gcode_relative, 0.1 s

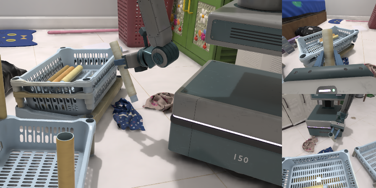R 492 113 276, 87 -31 -37, -32 -95 4, 31. Camera -63 1146 672, 38 -83 -41, -90 -44 7

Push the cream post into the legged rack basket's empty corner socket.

G91 G1 X-3.1 Y18.7 Z7.9 A-0.9 B-3.5 C2.1 S0.0
